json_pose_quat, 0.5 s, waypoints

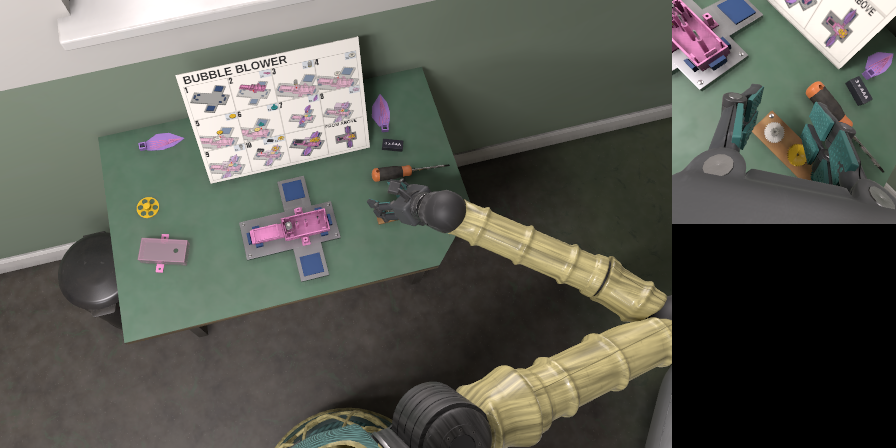R 519 -508 829, 63 7 -78, 12 -99 0, 59. Base. Camera 155 -78 2141, 28 -21 -94, -61 -79 0
{"arm": {"position": [0.519, -0.508, 0.829], "rotation": [0.019, -0.941, -0.058, -0.334], "gripper": 0.059}, "base": [0.000, 0.000, 0.000]}

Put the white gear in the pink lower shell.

{"arm": {"position": [0.517, -0.508, 0.787], "rotation": [0.018, -0.941, -0.053, -0.334], "gripper": 0.044}}
